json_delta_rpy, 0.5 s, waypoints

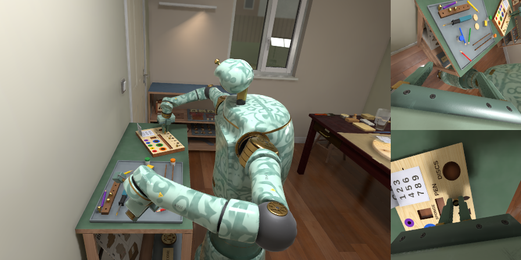R 389 -601 53, 7 -19 -98, -91 -41 1, 14. L 424 296 220, 2 -60 -80, -68 -59 43, 105. Base. Camera 367 873 735, -11 -90 -41, -99 10 6

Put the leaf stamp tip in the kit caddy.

{"right": {"position": {"x": -0.2, "y": 0.1, "z": -11.2}, "grip": 0.27}, "left": {"position": {"x": 0.3, "y": 0.0, "z": -0.1}}, "base": {"forward": 0.0, "left": -0.1, "turn_left": 0.0}}
